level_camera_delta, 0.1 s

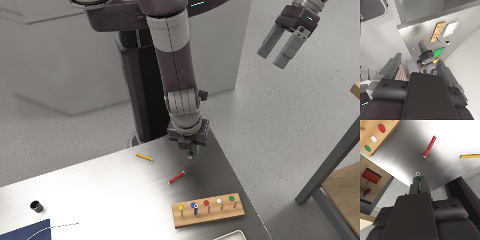R 28 639 413, 12 99 8, -96 10 26, 8. L 222 435 550, -50 76 -42, 11 -42 -90, 94. Camera 712, -1 78 63, 100 1 0

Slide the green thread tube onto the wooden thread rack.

R516489481484495503492 L500500500500500500500
